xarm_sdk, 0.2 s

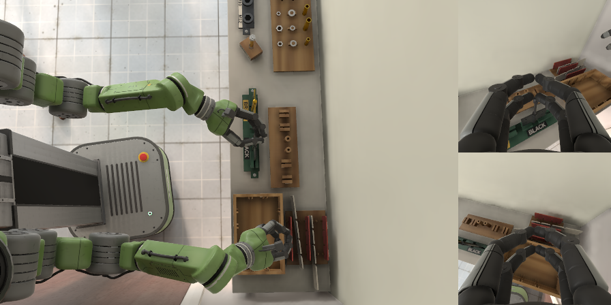R 613 -245 220, 66 11 -74, 17 -99 0, 0, tips 19 -7 146, 18 6 146, -18 7 146, -18 -6 146. L 597 21 188, 78 -50 -38, -54 -84 0, 0, tips 19 8 146, 18 -8 147, -18 -9 146, -18 9 146. Camera 495 -158 1261, 2 14 -99, 99 -14 0
right.set_servo_cartesian([613.3, -244.7, 219.5, -179.8, -42.0, 9.6])
right.set_gripper_position(0)
right.move_thumb(18.5, -6.8, 145.7)
right.move_index(18.4, 6.1, 145.9)
right.move_middle(-18.4, 7.2, 145.9)
right.move_ring(-18.4, -5.7, 146.1)
left.set_servo_cartesian([596.7, 20.7, 187.7, 179.9, -67.4, -32.3])
left.set_gripper_position(0)
left.move_thumb(18.8, 7.6, 146.4)
left.move_index(18.4, -8.3, 146.7)
left.move_middle(-18.4, -9.1, 146.2)
left.move_ring(-18.4, 9.1, 146.3)

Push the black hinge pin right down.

right.set_servo_cartesian([613.2, -244.7, 219.6, -179.8, -42.0, 9.5])
right.set_gripper_position(3)
right.move_thumb(18.5, -4.8, 144.2)
right.move_index(18.4, 2.3, 144.6)
right.move_middle(-18.4, 3.3, 144.1)
right.move_ring(-18.4, -1.9, 144.6)
left.set_servo_cartesian([599.1, 21.1, 185.5, 180.2, -70.0, -32.6])
left.move_thumb(18.8, 3.5, 146.4)
left.move_index(18.4, -4.7, 146.6)
left.move_middle(-18.4, -5.1, 146.2)
left.move_ring(-18.4, 5.1, 146.3)
